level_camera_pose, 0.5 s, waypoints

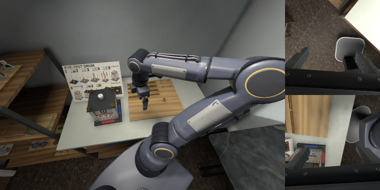R -9 449 326, 0 100 0, 35 0 -94, 110. L -549 426 37, 0 100 0, 74 0 67, 110. Base. Head -42 52. Camera 1600, 0 79 62, 100 0 0
R498612332500600500535500406110 L363607259500600500574500567110 B500500500 E500500

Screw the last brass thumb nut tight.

done
